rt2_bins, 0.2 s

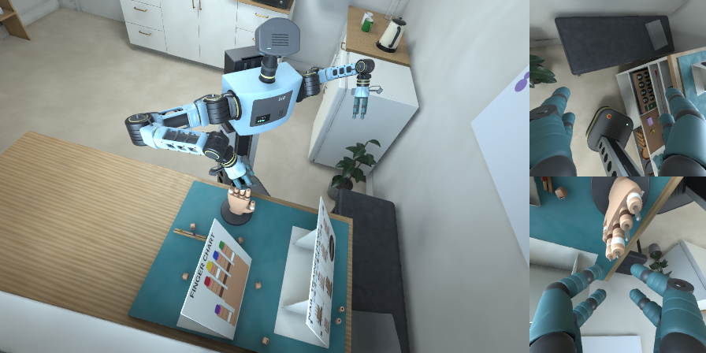R 355 -245 255, 20 49 -85, -93 38 0, 31, tips 19 -24 131, 19 24 131, -19 23 131, -19 -23 131. L 244 466 251, 51 -13 -85, 43 -82 38, 112, tips 19 66 131, 19 -66 131, -19 -66 131, -19 66 131. Base. Camera 820 -607 1051, -45 42 -79, 53 84 15

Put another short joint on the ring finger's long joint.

0 126 123 135 128 128 128 183 128 128 128 128 128 128 128 128 128 128 128 128 128 128 128 128 128 128 0 128 128 128 128 128 128 128 128 128 128 128 128 128 128 128
